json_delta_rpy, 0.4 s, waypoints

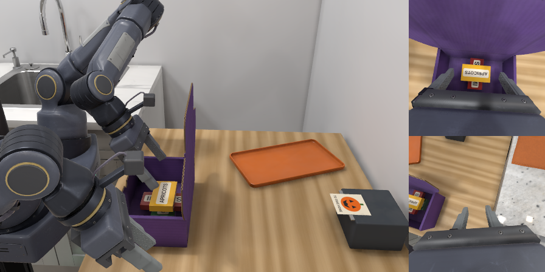R 428 -397 180, 52 19 -83, 35 -94 0, 40. L 385 -91 124, 54 0 -84, 1 -100 0, 107. Base. Camera 529 -783 596, -4 87 -48, 100 5 0

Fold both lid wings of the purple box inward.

{"right": {"position": {"x": -0.5, "y": 1.0, "z": 0.6}}, "left": {"position": {"x": -0.4, "y": 1.0, "z": 0.0}}, "base": {"forward": -27.4, "left": -28.9, "turn_left": 2.5}}
